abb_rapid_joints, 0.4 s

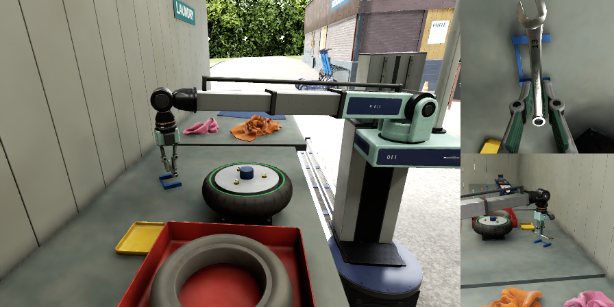R joints 72 95 226 226 0 -95 77, 336 -862 72, 0 0 -100, -52 86 0, 12. Torso joints 528. Base. Camera 1134 -547 429, -93 -12 -36, -12 99 -3
MoveAbsJ [71.7,95.1,226.1,226.1,0.2,-95.2,77.2], vmax, fine, tool0;
g_MoveTo 12.1;
Set_torso [527.8];
Set_base [0.0,0.0,0.0];

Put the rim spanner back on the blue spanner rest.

MoveAbsJ [71.8,94.5,226.0,226.0,0.1,-94.5,76.9], vmax, fine, tool0;
g_MoveTo 0.3;
